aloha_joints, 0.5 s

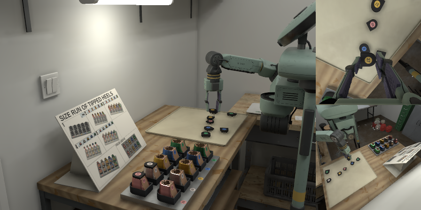R joints 91 109 -62 122 -59 102 98, 541 -140 978, 0 -1 -100, -85 -52 0, 40. Torso joints 580. Base. Camera 82 1337 1451, 44 -85 -29, -89 -46 -2
[1.585, 1.901, -1.079, 2.129, -1.026, 1.783, 1.710, 0.33, 0.580, 0.000, 0.000, 0.000]

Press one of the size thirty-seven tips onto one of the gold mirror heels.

[1.232, 1.878, -1.046, 2.181, -1.003, 1.789, 1.355, 0.25, 0.582, 0.000, 0.000, 0.000]
